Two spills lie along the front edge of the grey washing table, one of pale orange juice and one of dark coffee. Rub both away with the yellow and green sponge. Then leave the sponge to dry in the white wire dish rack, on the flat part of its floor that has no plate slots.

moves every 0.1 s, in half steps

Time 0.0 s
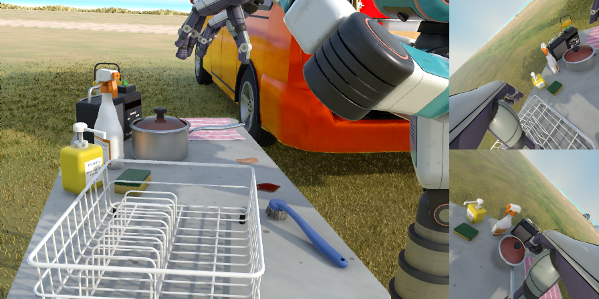C518 R497530553500600500404500529093t515490622i521603619m504605623r487605619l472601598e575510602 L495520458500600500596500471093t515510622i521397619m504395623r487394619l472398598e539514382

hold
R502496500
R502490500e500496498 Le502496498
R502482498e500490498 Le505490497
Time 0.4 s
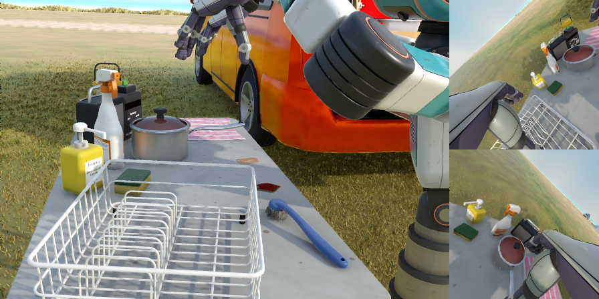C518 R497529553500600500404500529093t515490622i521603619m504605623r487605619l472601598e575509602 L495520458500600500596500471093t515510622i521397619m504395623r487394619l472398598e539514382

R502476498e503482496 L502500500e510486491
R502472498e505476497 Le512482490
R500470500e505472497 Le512482490
R500464500e505466495 L500502500e511478492
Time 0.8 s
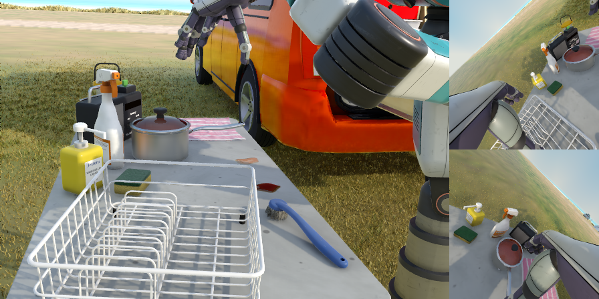C518 R497522553500600500404500529093t515490622i521603619m504605623r487605619l472601598e576504601 L495520458500600500596500471093t515510622i521397619m504395623r487394619l472398598e541510381

R502462500e505464495 Le514476490
R500462500e505466495 Le512476490
R500460500e505464495 Le512474490
R500460500e505462497 Le514472490
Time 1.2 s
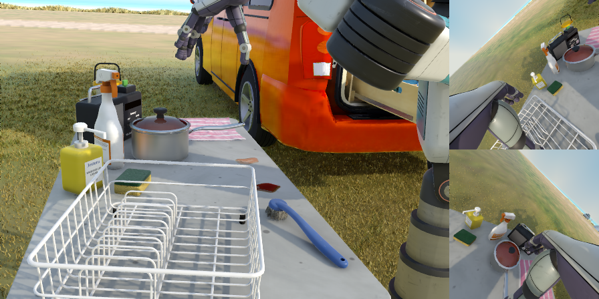C518 R497513552500600500404500529093t515490622i521603619m504605623r487605619l472601598e577496599 L495520458500600500596500471093t515510622i521397619m504395623r487394619l472398598e544504379

R502464500e507464497 L502498498e511472492
R500470500e505468497 Le509474493
R500474500e503474496 Le507480495
R500478500e502478498 Le505486495
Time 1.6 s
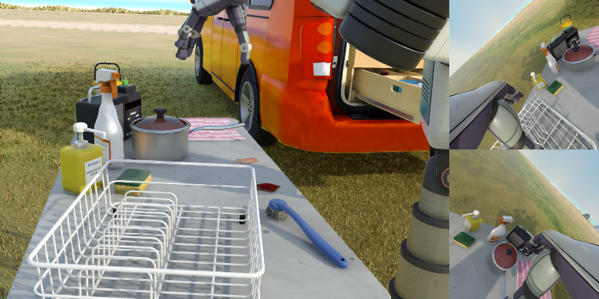C518 R497507553500600500404500529093t515490622i521603619m504605623r487605619l472601598e578488599 L495520458500600500596500471093t515510622i521397619m504395623r487394619l472398598e546498377

R500484500e500486498 L502498500
R500490500e500490498
hold
hold
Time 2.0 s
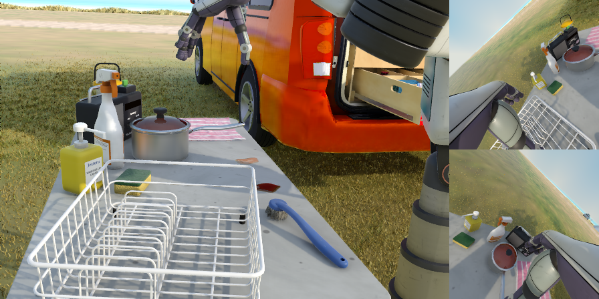C518 R497505553500600500404500529093t515490622i521603619m504605623r487605619l472601598e578486598 L495520458500600500596500471093t515510622i521397619m504395623r487394619l472398598e547498377

hold
hold
hold
L494510509t500497500i500502501m500503500r500503500l500502501
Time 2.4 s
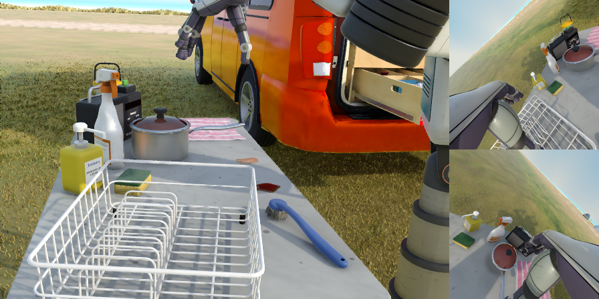C518 R497505553500600500404500529093t515490622i521603619m504605623r487605619l472601598e578486598 L495520459500600500596500471093t515510622i521397619m504395623r487394619l472399598e547498377

L489526520500498502500t500495500i500504501m500505500r500505500l500503502e488498510
L482548538501496504500i500504501m500505500r500505500e478508521
L475562551501496504500t500496500i500503501m500504500r500504500e466520533
L470574558501496504500i500501500l500502501e461526540
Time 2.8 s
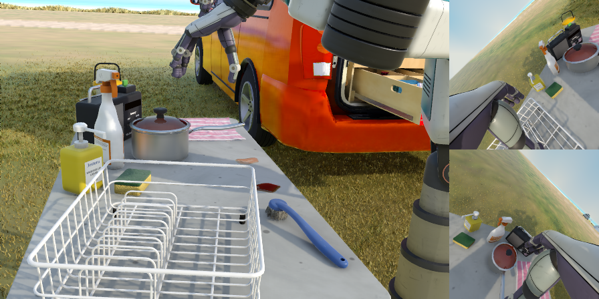C518 R497505553500600500404500529093t515490622i521603619m504605623r487605619l472601598e578486598 L490532468498600501596502473088t515504622i521401620m504401623r488401620l472402600e541500382

L470576560501496506500
L472578560501496506500t500499500i500499500
L470576562501496506500t499500500i500501500
L468578562503496507500t499500500
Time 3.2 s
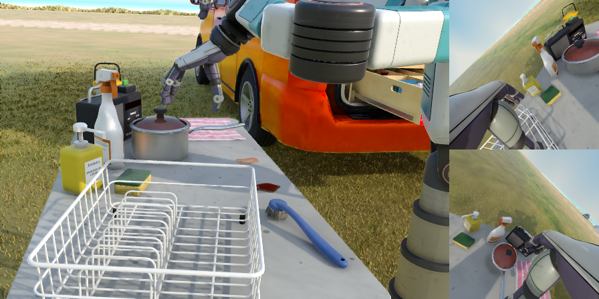C518 R497505553500600500404500529093t515490622i521603619m504605623r487605619l472601598e578486598 L483550482494600501597506476087t515503622i521401620m504401623r488401620l472403601e533507393

L468578562503496507500t500501500e468534560
L470578560501496506500t501500500
L466576557501496506500
L461576554501496506500
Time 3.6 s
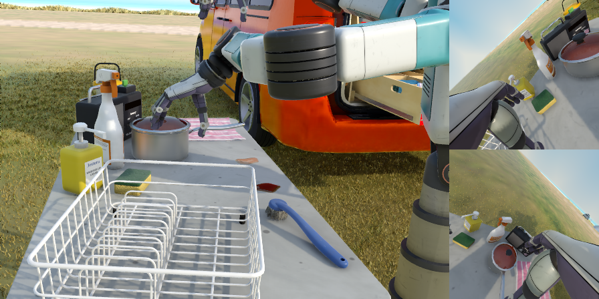C518 R497505553500600500404500529093t515490622i521603619m504605623r487605619l472601598e578486598 L475567495490599501597510479087t515504622i521402620m504401623r488401620l472403601e526516406

L454574547501494506500
L449572540503494507500
L442570535503496507500e491532555
L437566526501496506500
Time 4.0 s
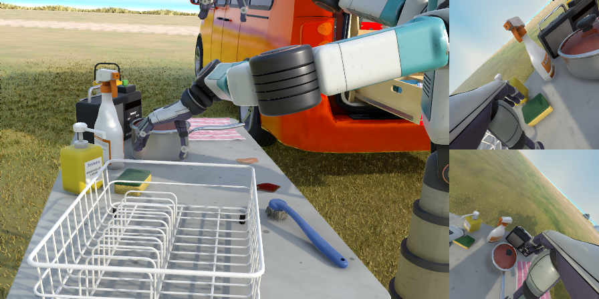C518 R497505553500600500404500529093t515490622i521603619m504605623r487605619l472601598e578486598 L464582503486599502597514482087t515503622i521402620m504401623r488401620l472403601e523525420

L438556518501496506500
L452542510
L465526504501498504500
L482512501
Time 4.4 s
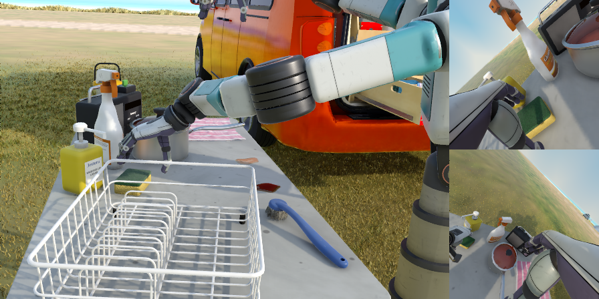C518 R497505553500600500404500529093t515490622i521603619m504605623r487605619l472601598e578486598 L453592506483599502597517484087t515503622i521402620m504401623r488401620l472403601e523530429

hold
hold
hold
hold
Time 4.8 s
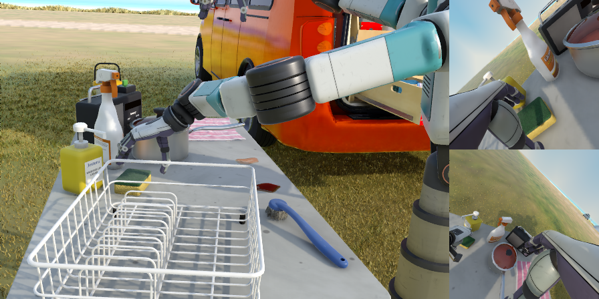C518 R497505553500600500404500529093t515490622i521603619m504605623r487605619l472601598e578486598 L453592506483598502597517485087t515503622i521402620m504401623r488401620l472403601e523530429

hold
hold
L500496500
hold
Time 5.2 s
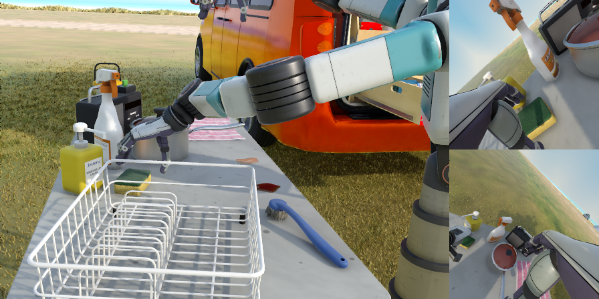C518 R497505553500600500404500529093t515490622i521603619m504605623r487605619l472601598e578486598 L453592506483598502597517485087t515503622i521402620m504401623r488401620l472403601e523530429

hold
hold
hold
hold
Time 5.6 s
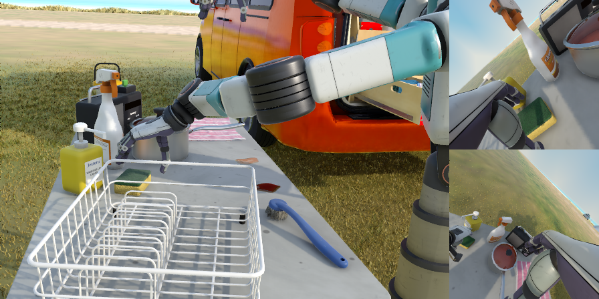C518 R497505553500600500404500529093t515490622i521603619m504605623r487605619l472601598e578486598 L453592506483598502597517485087t515503622i521402620m504401623r488401620l472403601e523530429

hold
hold
hold
hold
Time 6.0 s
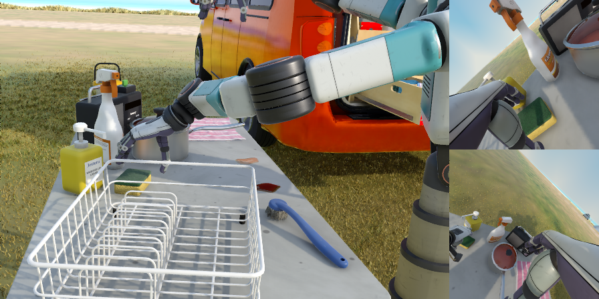C518 R497505553500600500404500529093t515490622i521603619m504605623r487605619l472601598e578486598 L453592506483598502597517485087t515503622i521402620m504401623r488401620l472403601e523530429

hold
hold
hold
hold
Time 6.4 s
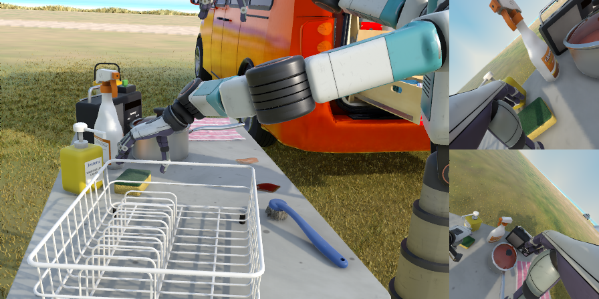C518 R497505553500600500404500529093t515490622i521603619m504605623r487605619l472601598e578486598 L453592506483598502597517485087t515503622i521402620m504401623r488401620l472403601e523530429

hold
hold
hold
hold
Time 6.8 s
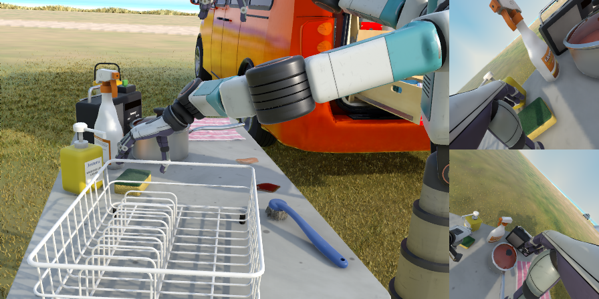C518 R497505553500600500404500529093t515490622i521603619m504605623r487605619l472601598e578486598 L453592506483598502597517485087t515503622i521402620m504401623r488401620l472403601e523530429

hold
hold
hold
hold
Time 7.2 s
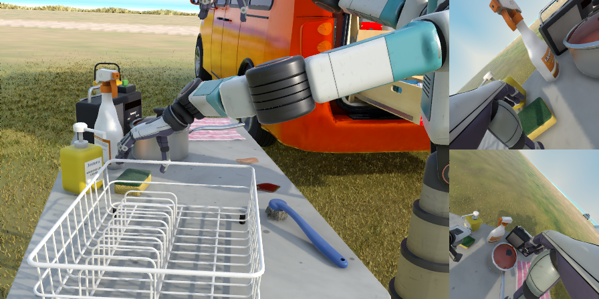C518 R497505553500600500404500529093t515490622i521603619m504605623r487605619l472601598e578486598 L453592506483598502597517485087t515503622i521402620m504401623r488401620l472403601e523530429

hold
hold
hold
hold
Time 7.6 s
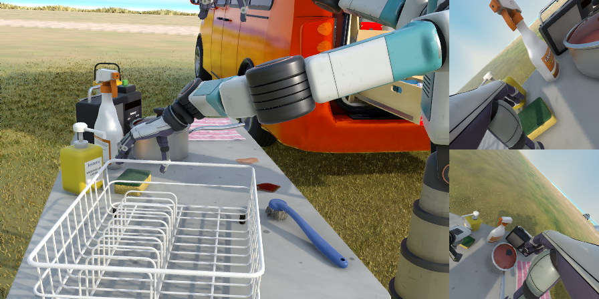C518 R497505553500600500404500529093t515490622i521603619m504605623r487605619l472601598e578486598 L453592506483598502597517485087t515503622i521402620m504401623r488401620l472403601e523530429

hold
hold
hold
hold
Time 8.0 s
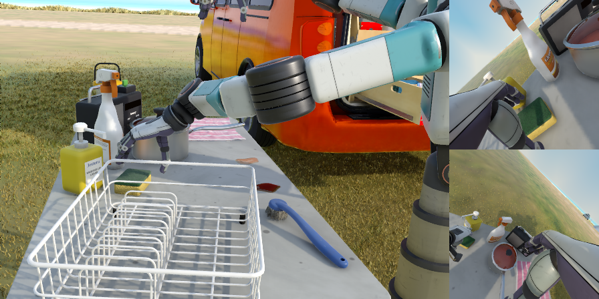C518 R497505553500600500404500529093t515490622i521603619m504605623r487605619l472601598e578486598 L453592506483598502597517485087t515503622i521402620m504401623r488401620l472403601e523530429

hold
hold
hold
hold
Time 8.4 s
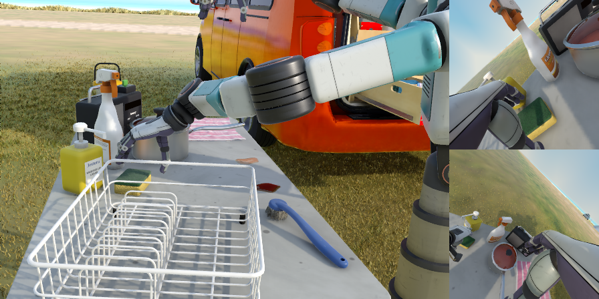C518 R497505553500600500404500529093t515490622i521603619m504605623r487605619l472601598e578486598 L453592506483598502597517485087t515503622i521402620m504401623r488401620l472403601e523530429

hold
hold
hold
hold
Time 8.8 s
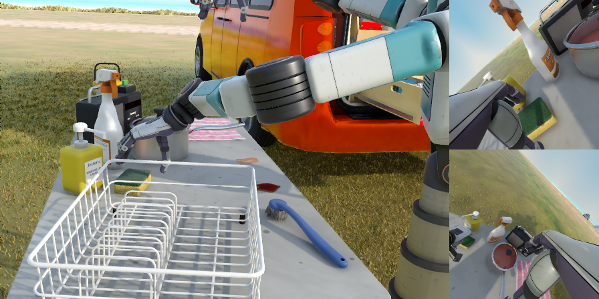C518 R497505553500600500404500529093t515490622i521603619m504605623r487605619l472601598e578486598 L453592506483598502597517485087t515503622i521402620m504401623r488401620l472403601e523530429

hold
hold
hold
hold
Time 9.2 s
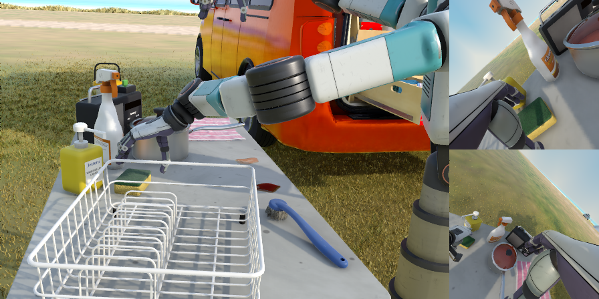C518 R497505553500600500404500529093t515490622i521603619m504605623r487605619l472601598e578486598 L453592506483598502597517485087t515503622i521402620m504401623r488401620l472403601e523530429

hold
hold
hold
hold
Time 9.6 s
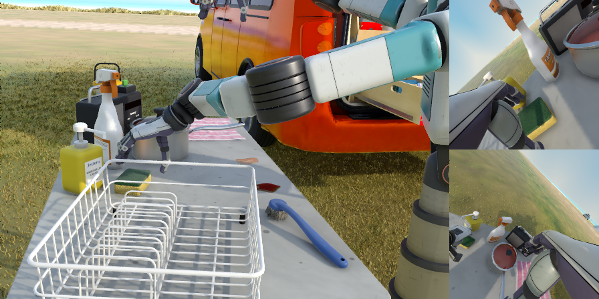C518 R497505553500600500404500529093t515490622i521603619m504605623r487605619l472601598e578486598 L453592506483598502597517485087t515503622i521402620m504401623r488401620l472403601e523530429

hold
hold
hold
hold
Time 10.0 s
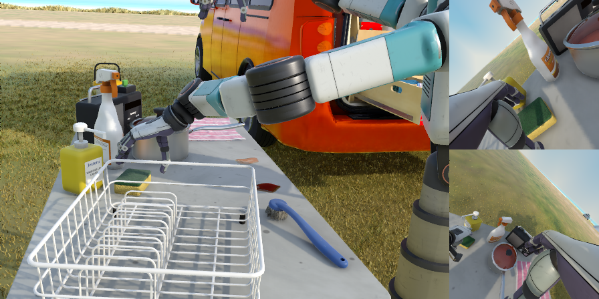C518 R497505553500600500404500529093t515490622i521603619m504605623r487605619l472601598e578486598 L453592506483598502597517485087t515503622i521402620m504401623r488401620l472403601e523530429

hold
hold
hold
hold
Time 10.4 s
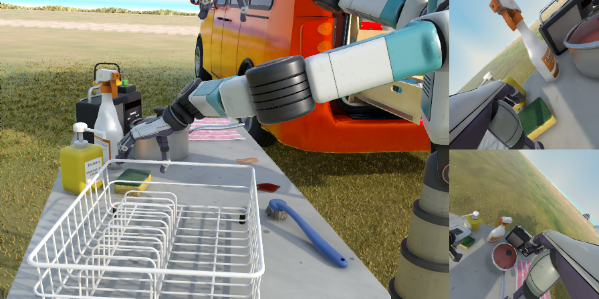C518 R497505553500600500404500529093t515490622i521603619m504605623r487605619l472601598e578486598 L453592506483598502597517485087t515503622i521402620m504401623r488401620l472403601e523530429

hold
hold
L494504501500500498500
L486510502499500494500
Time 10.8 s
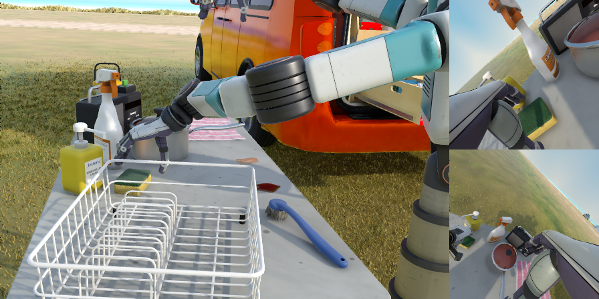C518 R497505553500600500404500529093t515490622i521603619m504605623r487605619l472601598e578486598 L452593506484599502598516485087t515503622i521402620m504401623r488401620l472403601e523530430

L477518502500500490500
L473524504498500488500
L481530503498500486500
L491532503498500486500
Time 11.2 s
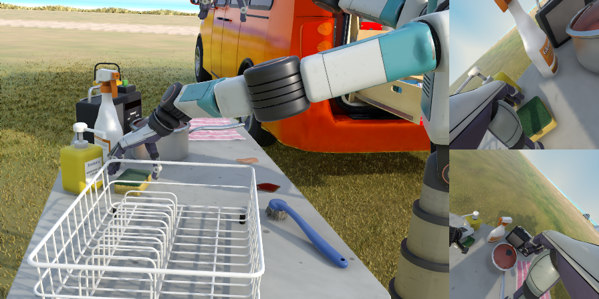C518 R497505553500600500404500529093t515490622i521603619m504605623r487605619l472601598e578486598 L447598507493600501599507485087t515503622i521402620m504401623r488401620l472403601e523531437

L496528499498500489500
L498518500497500491500t500498500i500515503m500502500r500501500l500499499e500498522
L500510500t500495500i500518503m500505500r500505500l500501501
Lt500492500i500515502m500508500r500508500l500504502
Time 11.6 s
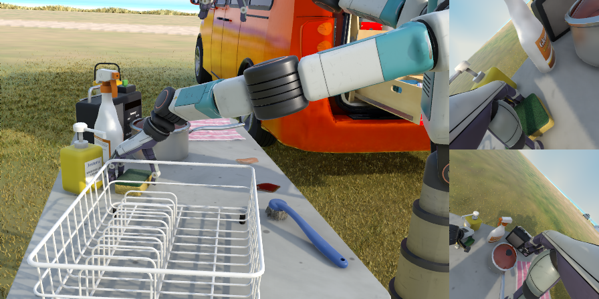C518 R497505553500600500404500529093t515490622i521603619m504605623r487605619l472601598e578486598 L447603507500600500599500485079t516502622i521413623m504403623r488403620l472403601e523531442

Lt499490500i500505500m500510500r500510500
L500500500t499489500i500501500m500511500r500511500l501506502
Lt500490500i500502500m500511500r500511500l501507503
Lt500491500m500505500r500504500l500508503
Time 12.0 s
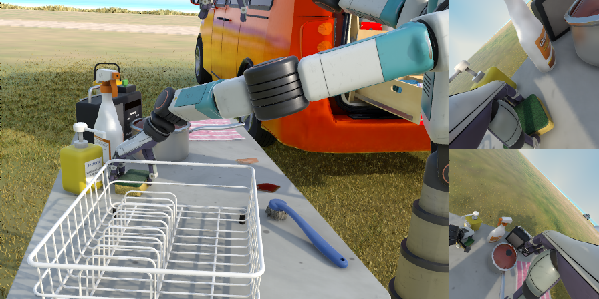C518 R497505553500600500404500529093t515490622i521603619m504605623r487605619l472601598e578486598 L447603507500600500599500485059t515491622i521418623m504417623r488416620l472411604e523532442

Lt500494500i500499500m500501500r500504500l500506502
Lt501492500i500505500m500503500r500506500l500507502
Lt501480497i500512499m500508499l500507502
Lt502471493i499519498m500511498r500506500l500506501
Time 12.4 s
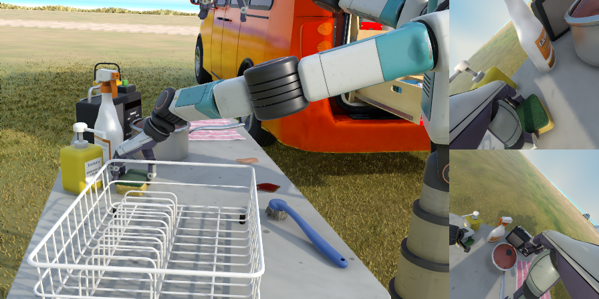C518 R497505553500600500404500529093t515490622i521603619m504605623r487605619l472601598e578486598 L447603507500600500599500485052t516487622i521420623m504419623r488420620l472418606e523532442

Lt502471493i499518498m500511498r500506500l500506501
Lt501478494m500509498r500508500l500506501
Lt500490498i500509499m500506500r500508499l500506501
L504494501t499494499i501506499r500508499l501506500
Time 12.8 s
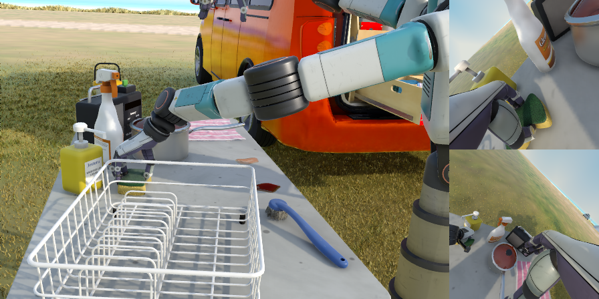C518 R497505553500600500404500529093t515490622i521603619m504605623r487605619l472601598e578486598 L447603507500600500599500485033t517476621i520429623m504427622r487426620l472426608e523532442

L509482508500498500500t499496499i501506499m500505500r500509499l501507500
L519470517500496500500t499496499i500505500r500508500l500506500
L539464535500494500500t499497499i500504500l500504500
L557468550500494500500t498497500i500503500m500502500
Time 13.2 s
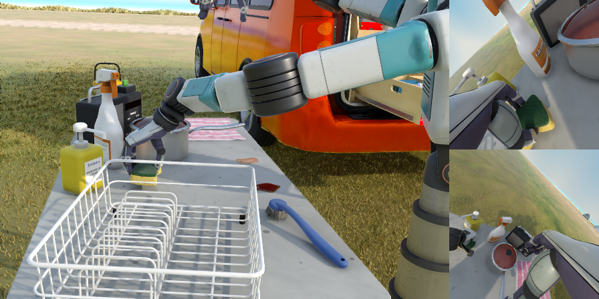C518 R497505553500600500404500529093t515490622i521603619m504605623r487605619l472601598e578486598 L453597513500600500599500488039t517483622i521429623m504429622r487431620l472432608e522530441

L569480560500492500500r501504499
L576492567500492500500t498495499l500501500e501500533
L581498572500492498500i500503500e503502543
L580498570500492498500e508508548
